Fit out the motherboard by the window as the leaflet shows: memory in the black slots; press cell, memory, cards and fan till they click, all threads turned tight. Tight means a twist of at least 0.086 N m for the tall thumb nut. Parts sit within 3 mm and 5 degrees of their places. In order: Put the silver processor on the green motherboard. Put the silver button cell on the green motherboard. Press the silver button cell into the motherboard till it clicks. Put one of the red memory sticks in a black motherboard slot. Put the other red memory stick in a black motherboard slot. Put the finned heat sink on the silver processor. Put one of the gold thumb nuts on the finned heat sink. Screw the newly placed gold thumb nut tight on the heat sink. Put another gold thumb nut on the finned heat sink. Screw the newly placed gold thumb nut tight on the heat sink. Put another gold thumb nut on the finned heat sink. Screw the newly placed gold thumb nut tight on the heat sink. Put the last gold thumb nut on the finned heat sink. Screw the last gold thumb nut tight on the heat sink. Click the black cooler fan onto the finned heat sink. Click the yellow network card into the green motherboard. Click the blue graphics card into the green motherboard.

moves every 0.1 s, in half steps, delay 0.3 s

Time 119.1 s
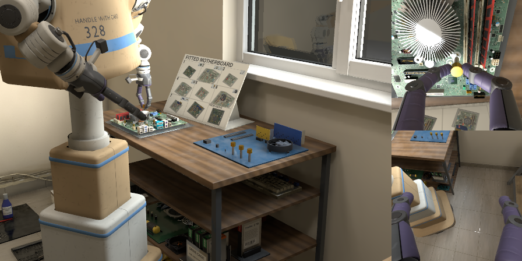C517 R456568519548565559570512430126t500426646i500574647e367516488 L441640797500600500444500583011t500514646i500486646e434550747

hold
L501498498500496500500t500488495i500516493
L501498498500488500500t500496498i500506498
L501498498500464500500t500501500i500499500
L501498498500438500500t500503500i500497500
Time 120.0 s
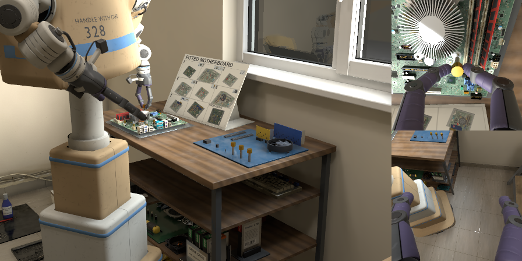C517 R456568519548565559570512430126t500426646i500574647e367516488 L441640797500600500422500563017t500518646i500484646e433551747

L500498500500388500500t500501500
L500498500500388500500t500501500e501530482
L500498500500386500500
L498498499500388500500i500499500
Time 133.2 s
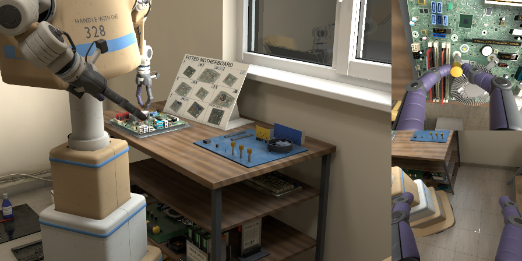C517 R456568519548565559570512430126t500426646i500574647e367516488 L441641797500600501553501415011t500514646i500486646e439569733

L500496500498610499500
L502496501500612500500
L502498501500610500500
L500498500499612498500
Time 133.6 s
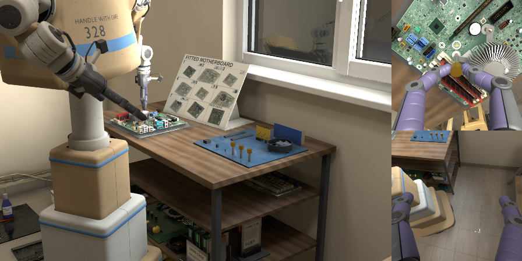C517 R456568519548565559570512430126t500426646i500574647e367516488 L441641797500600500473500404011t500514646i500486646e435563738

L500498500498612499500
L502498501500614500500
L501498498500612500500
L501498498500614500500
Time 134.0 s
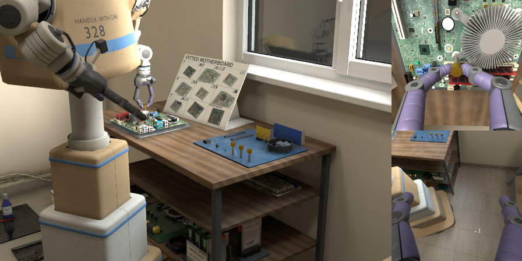C517 R456568519548565559570512430126t500426646i500574647e367516488 L441641797500600500412500453011t500514646i500486646e433556743

L501498498500612500500
L501498498500608500500e506484510
L501498498500600500500
L502498501500574500500
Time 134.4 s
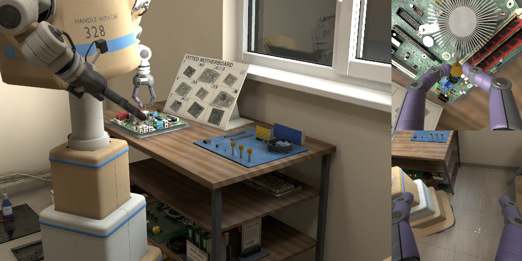C517 R456568519548565559570512430126t500426646i500574647e367516488 L441641797500600501405500532011t500514646i500486646e433552746

L502498501500536500500
hold
hold
Lt500483492i500524488
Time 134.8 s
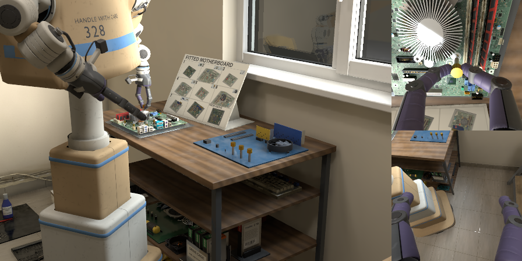C517 R456568519548565559570512430126t500426646i500574647e367516488 L441641797500600500438500579011t500514646i500486646e434549747

Lt500494498i500509497
Lt500501500i500499500
Lt500503500i500497500
Lt500504500i500495500
Lt500505500i500494500
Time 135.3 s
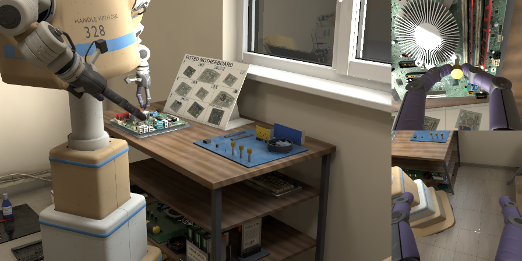C517 R456568518548565559570512430126t500426646i500574647e367516488 L440640796500600500442500581013t500515646i500486646e434549747

Lt500505500
Lt500503500
L500496500500494500500
L500496500500470500500t500499500
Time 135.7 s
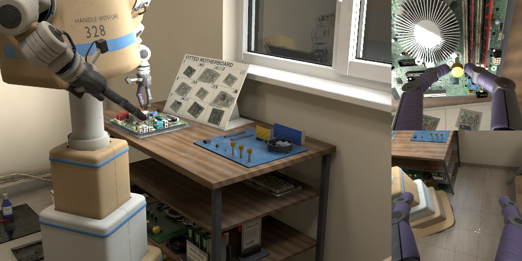C517 R456568519548565559570512430126t500426646i500574647e367516488 L441641797500600500442500581024t500521646i500480646e434549748

L500496500500440500500e494512492
L500496500500414500500
L500494500500398500500
L498494499500388500500
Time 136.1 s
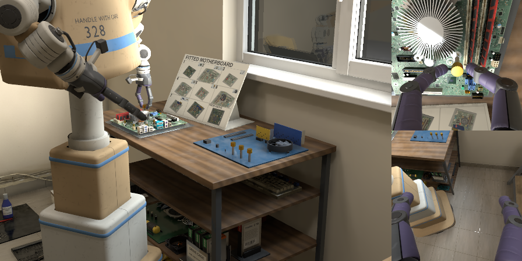C517 R456568519548565559570512430126t500426646i500574647e367516488 L441640797500600500430500572026t500522646i500479646e434549747

L500494500500386500500e496524484
L500494500500386500500
L501494498500386500500
L500494500500386500500
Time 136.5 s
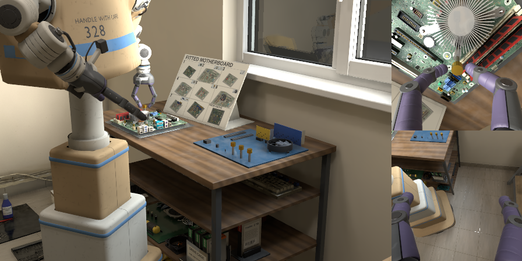C517 R456568519548565559570512430126t500426646i500574647e367516488 L441639797500600500400500496026t500521646i500479646e432554744

L498494499500388500500
L500494500500398500500
L500494500500412500500e512528480
L500492500500442500500
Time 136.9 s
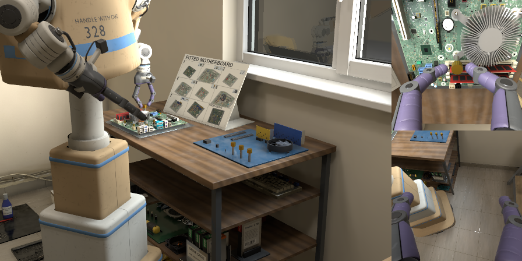C517 R456568519548565559570512430126t500426646i500574647e367516488 L441638797500600500435500424026t500521646i500479646e433559741

L498490499500472500500
L498486499500486500500
L501484498500488500500
L500484500500488500500
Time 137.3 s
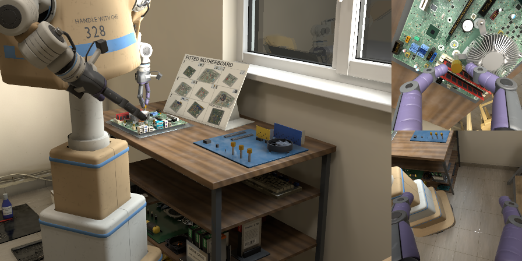C517 R456568519548565559570512430126t500426646i500574647e367516488 L441637797500600500475500403026t500521646i500479646e435563738

L500486500500488500500
hold
hold
hold
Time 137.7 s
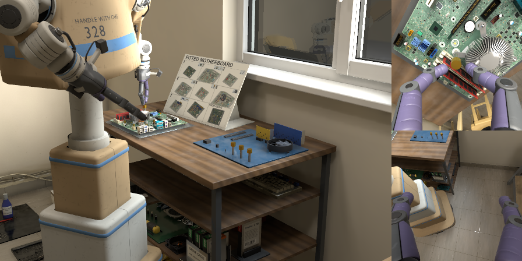C517 R456568519548565559570512430126t500426646i500574647e367516488 L441634797500600500485500401026t500521646i500479646e436564738

L510498494504498499500t500501500i500499500
L526498491511496499500
L545498480517492499500
L561500469521490498500t500501500
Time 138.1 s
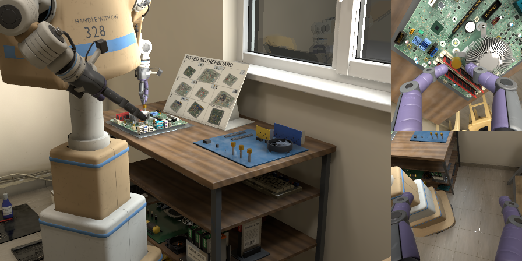C517 R456568519548565559570512430126t500426646i500574647e367516488 L442634797500600501486501401026t500521646i500479646e436565737

L577502455525486493500
L589502442524484490500
L591502434518482486500
L590502432513480485500
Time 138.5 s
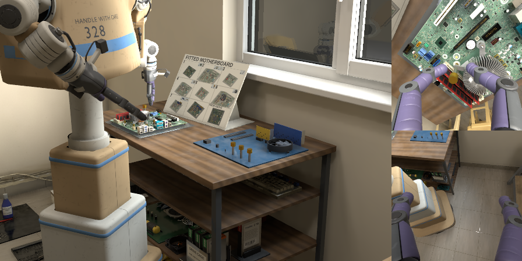C517 R456568519548565559570512430126t500426646i500574647e367516488 L454634791502599516494516402028t500523646i500478646e444577723

L585502428509478484500
L583502428505476483500
L579504427501474482500
L578504422497474481500
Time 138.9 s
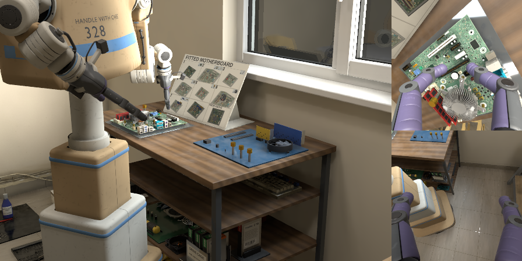C517 R456568518548565559570512430126t500426646i500574647e367516488 L473634777508596528510527404028t500523646i500478646e450586704

L574504421495474482500
L570502420493472481500
L569504418490470483500
L567504417490472485500
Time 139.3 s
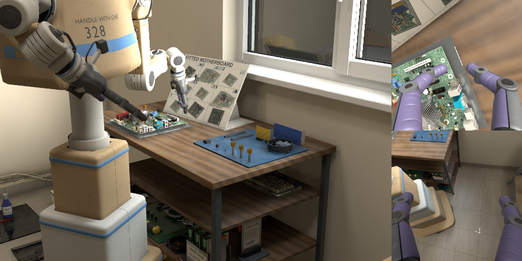C517 R456568518548565559570512430126t500426646i500574647e367516488 L490635760514595529531524408028t500523646i500478646e448588691

L566504415487472486500
L562502412487472488500
L560502411484472491500
L559502409483470493500
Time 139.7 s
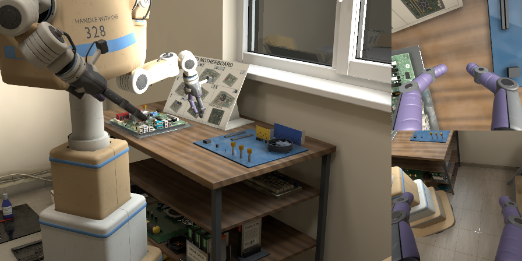C517 R456568518548565559570512430126t500426646i500574647e367516488 L504636742518595526553513416028t500523646i500478646e442588688

L557502410483472495500
L553502409482472497500
L552502405481474501500e551502489
L550502404482474505500
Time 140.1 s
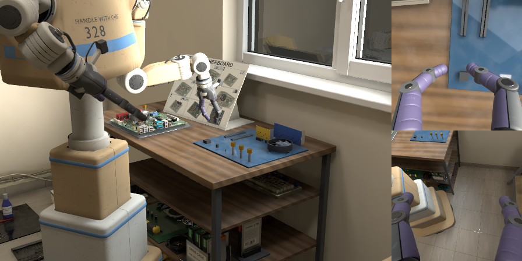C517 R456568518548565559570512430126t500426646i500574647e367516488 L516636723518596520570502429028t500523646i500478646e443588691

L546502403481472509500
L541502408480474513500
L532500418481476515500e559494475
L522502431485480515500
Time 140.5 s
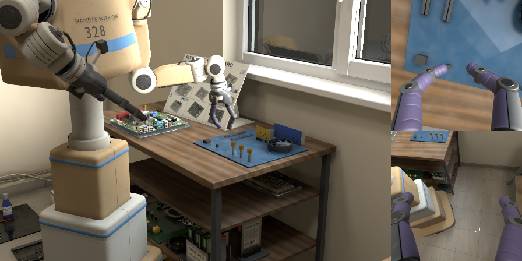C517 R456568518548565559570512430126t500426646i500574647e367515488 L527637702511599511583496444028t500523646i500478646e454588689

L513510454491488510500
L507516477495494505500
hold
L500502500498498499500
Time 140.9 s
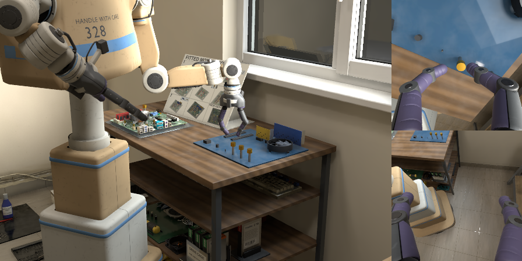C517 R456568518548565559570512430126t500426646i500574647e367515488 L532639686501600502590500457028t500523646i500478646e464587685

hold
hold
L497510503
L495520503
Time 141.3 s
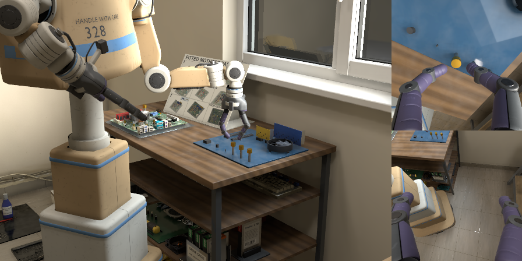C517 R456568518548565559570512430126t500426646i500574647e367515488 L532640685500600500591500458028t500523646i500478646e465586684

L495522503
L498520501
L499518502
L499516502
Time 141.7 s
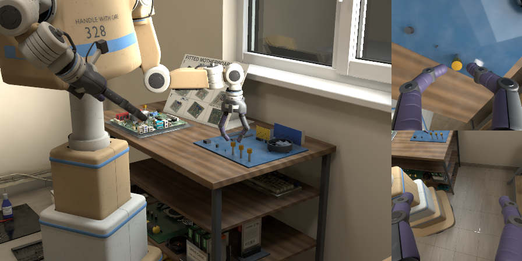C517 R456568518548565559570512430126t500426646i500574647e367515488 L532643685500600500591500458028t500523646i500478646e464587684

hold
L499502504
hold
hold
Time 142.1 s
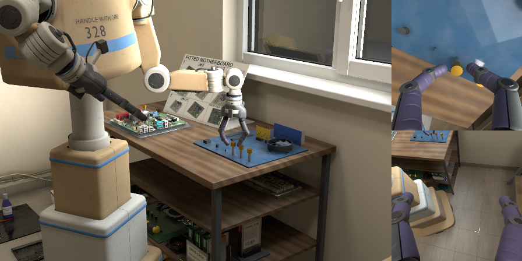C517 R456568518548565559570512430126t500426646i500574647e367515488 L532647685500600500591500458028t500523646i500478646e464587685

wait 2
Lt500495500i500505500
hold
Lt500495500
Lt500495500i500505500
Lt500495500i500505500
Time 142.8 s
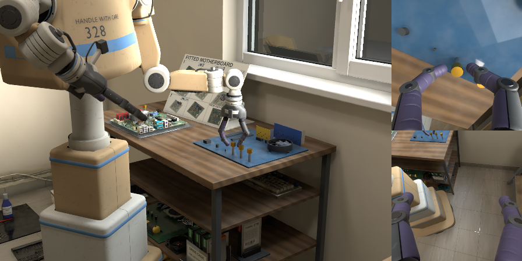C517 R456568518548565559570512430126t500426646i500574647e367515488 L532647685500600500591500458023t500520646i500480646e464587685

Lt500495500i500505500
Lt500495498i500507497
Lt500490495i500516493
Lt500485493i500523489
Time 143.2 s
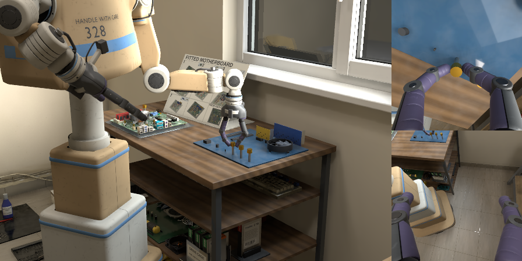C517 R456568518548565559570512430126t500426646i500574647e367515488 L532647685500600500591500458015t500515647i500484647e464587685

Li500521490
Lt500485493i500522490
Lt500487495i500519492
L499494502t500492497i500512496
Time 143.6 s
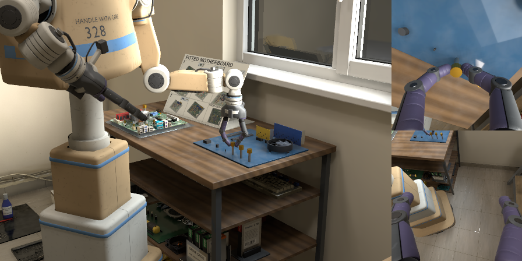C517 R456568518548565559570512430126t500426646i500574647e367515488 L532647685500600500591500458012t500514646i500485646e464587685

L499488502t500494498i500510497
L499480502
L499478502
L498474501i500511496
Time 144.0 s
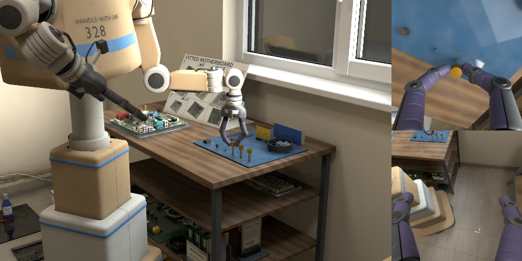C517 R456568518548565559570512430126t500426646i500574647e367515488 L532646685500600500591500458013t500514646i500485647e464587685

L499466502
L499470502
L499484502
hold
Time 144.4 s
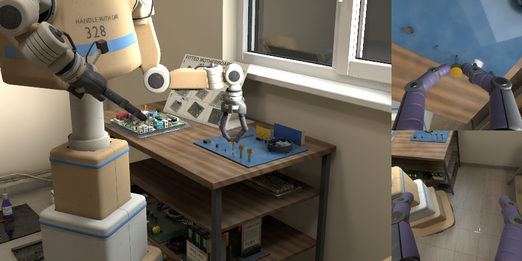C517 R456568518548565559570512430126t500426646i500574647e367515488 L532641685500600500591500458013t500514646i500485647e464587684

hold
hold
L493490510499496498500e493500509
L486482519499490496500e485502510
L479470531500482494500
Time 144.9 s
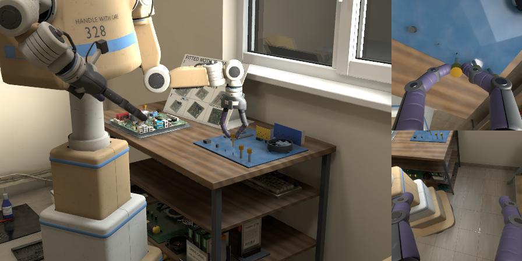C517 R456568518548565559570512430126t500426646i500574647e367515488 L532639685500600500591500458013t500514646i500485647e464587684

L472462540501476490500
L462458554501470488500t500492497i500512495
L451460563501466488500t500491496i500514494
L445464570501464488500t500489495i500516493
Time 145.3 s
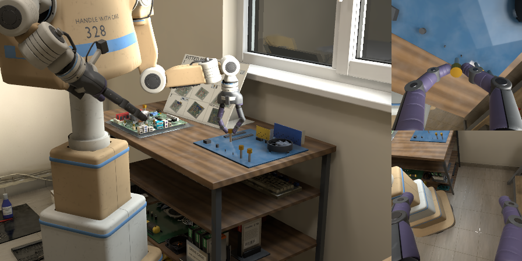C517 R456568518548565559570512430126t500426646i500574647e367515488 L528634691505600500595495469013t500514646i500485647e458587686

L441468570503464488500t500487495i500518493
L439474570503464490500t500486494i500520491
L436478573503462490500t500485494i500522490
L433482575504462493500
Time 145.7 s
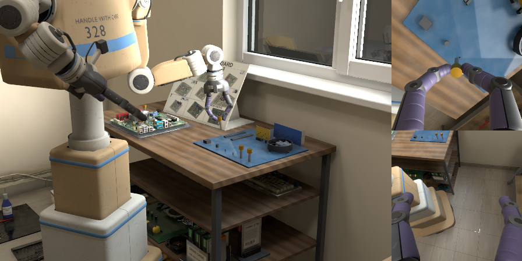C517 R456568518548565559570512430126t500426646i500574647e367515488 L518626704514599504599486494012t500514646i500485646e446588688

L432486572504462493500
L429490574506462493500e462494481
L428492571505462495500e469494479
L428494571505462495500e473494484
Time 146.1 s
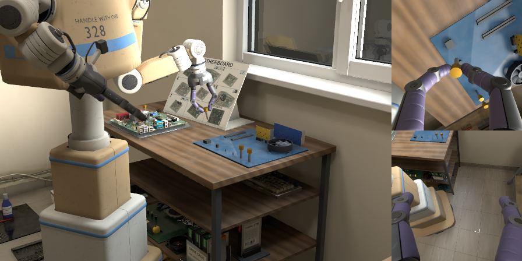C517 R456568518548565559570512430126t500426646i500574647e367515488 L504622719519598510596479520012t500513646i500485646e436587687

L426494571505462495500e479494486
L424496570505462495500
L425496566505462497500
L426496564505460497500
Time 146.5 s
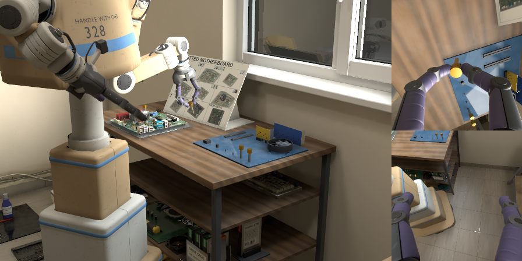C517 R456568518548565559570512430126t500426646i500574647e367516488 L489620734520596519585474545012t500513646i500485646e431586682

L423498568503460497500
L421500565501462496500
L421500565501462498500
L420502563498460499500
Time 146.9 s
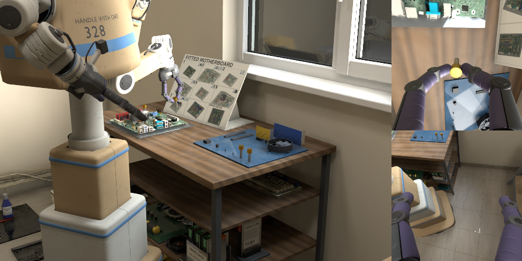C517 R456568518548565559570512430126t500426646i500574647e367516488 L473619748517595526569469566012t500513646i500485646e432586680

L420504563496462499500
L419506560494462498500
L419508558490462499500
L422512555488462499500
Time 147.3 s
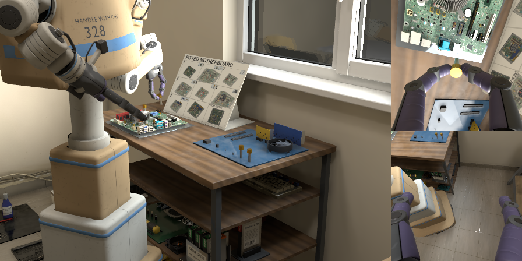C517 R456568518548565559570512430126t500426646i500574647e367516488 L456619760512595529547469583012t500513646i500485646e436587687

L423514551485464500500
L427520546481466501500
L429524544479466500500
L438530536479468500500
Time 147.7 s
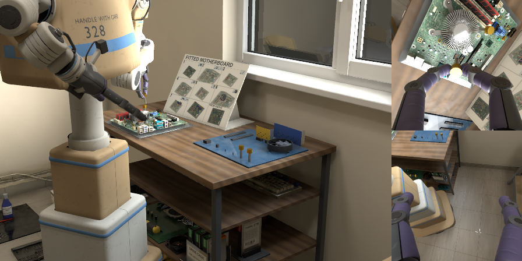C517 R456568518548565559570512430126t500426646i500574647e367516488 L440622771506597524523476594012t500513646i500485646e436586699

L441534531479468502500
L451536526480472505500
L462534518482478503500
L478534510489486503500
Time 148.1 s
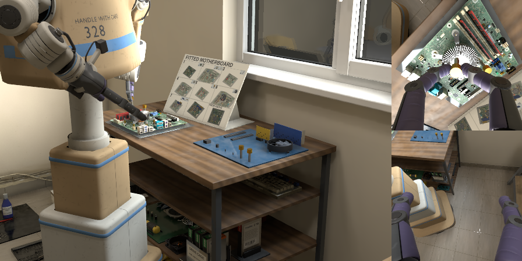C517 R456568518548565559570512430126t500426646i500574647e367516488 L426628779502600509499491600012t500513646i500485646e436581714

L491532504
L500520500
hold
L500500500t500490496i500516494
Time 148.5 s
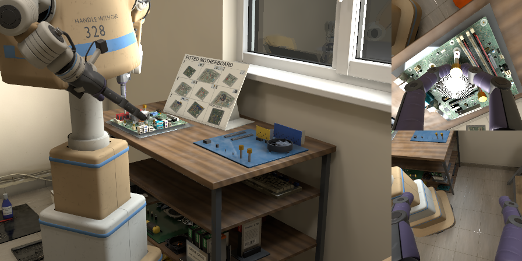C517 R456568519548565559570512430126t500426646i500574647e367516488 L420636781501600500488500599012t500513646i500485646e438577722

Lt500494497i500510496
hold
hold
hold
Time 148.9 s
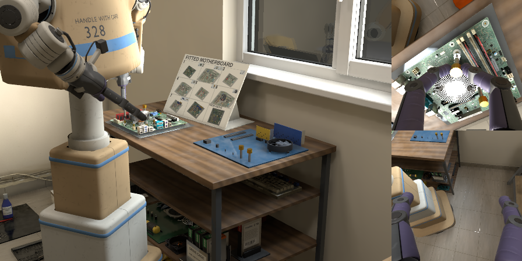C517 R456568518548565559570512430126t500426646i500574647e367516488 L420637781500600500488500599013t500514646i500485646e439577722

hold
L498504501
L498508501
L500510500
L500508500
L500508500
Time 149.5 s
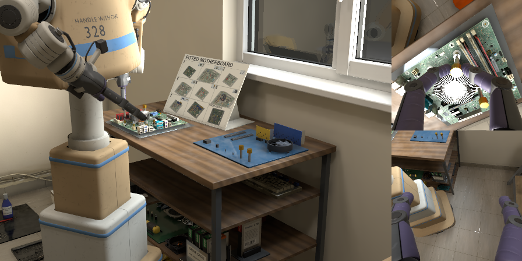C517 R456568518548565559570512430126t500426646i500574647e367516488 L420638781500600500488500599013t500514646i500485646e439577722

L500506500
L500504500
hold
Lt500491497i500512496
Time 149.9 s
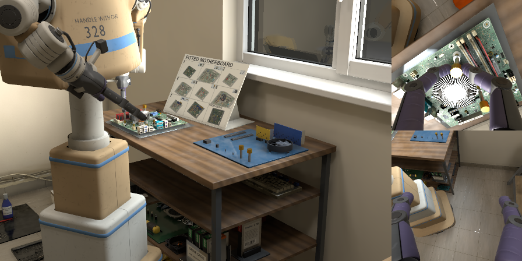C517 R456568518548565559570512430126t500426646i500574647e367516488 L420640781500600500488500599013t500515646i500486646e441577722

Lt500489496i500514495
L500498500498504499500t500492497i500509497
L500498500498528499500t500491497i500511496
L500500500500560500500t500489496i500513495
L500500500500588500500t500491497i500511496
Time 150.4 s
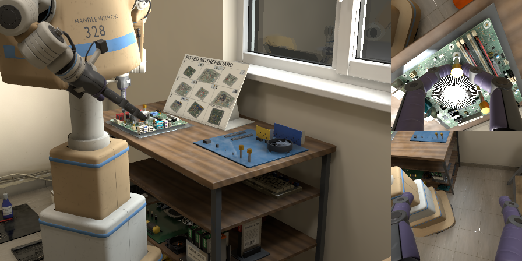C517 R456568518548565559570512430126t500426646i500574647e367516488 L420640781500600500489500599013t500515646i500486646e441577722

L500500500500604500500i500510496
L502500501500614500500t500490496i500513495
L502500501501614498500t500488495i500515494
L500500500501614498500t500487495i500517493
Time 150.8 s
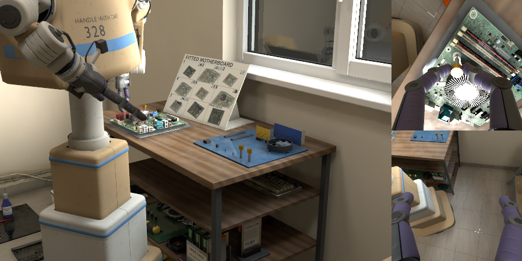C517 R456568518548565559570512430126t500426646i500574647e367516488 L420640782500600499545501589013t500515646i500486646e440578720

L500500500501612498500t500486494i500519492
L502500499500612500500t500484493i500521490
L502498499500612500500
L501498498501616498500
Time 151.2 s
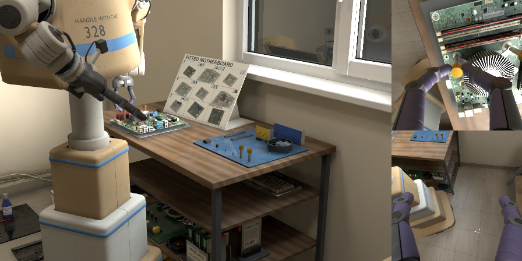C517 R456568518548565559570512430126t500426646i500574647e367516488 L420640782500600500593500537012t500515646i500486646e440579718

L501500498501612498500
L501500498501614498500
L501498498500614500500
L499498498500612500500
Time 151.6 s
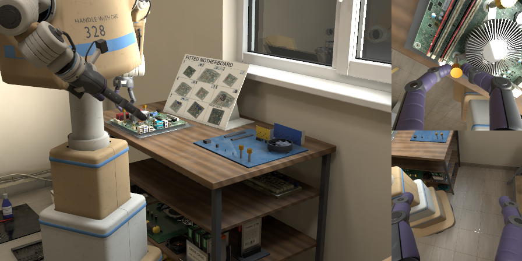C517 R456568519548565559570512430126t500426646i500574647e367516488 L421640782500600500586500448012t500514646i500486646e439580717

L499500498498614499500e488492513
L499500498498614499500
L498498499499610498500
L498498499499614498500
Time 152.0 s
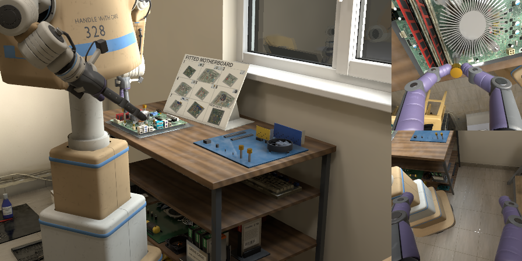C517 R456568518548565559570512430126t500426646i500574647e367516488 L421640781499600500518500402012t500514646i500486646e437579718

L498498499500612500500
L498498499500612500500e474482520
L498500499498612499500
L498500499498612499500
